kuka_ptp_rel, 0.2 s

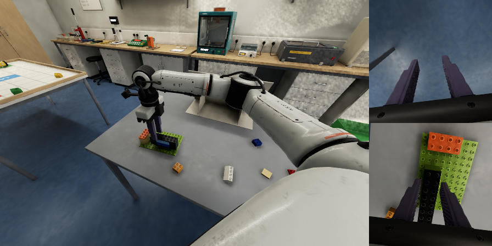R joints 87 24 -84 76 -94 93 8, 544 -124 89, 1 0 -100, 69 -73 0, 37. L joints 116 76 -115 93 -84 90 38, 432 473 122, 0 0 -100, -38 93 0, 45. Torso joints 299. Base. Head -30 41. Camera 143 -42 496, 65 -37 -66, -50 -87 0

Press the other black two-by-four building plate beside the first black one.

R: GRIP(46.7)
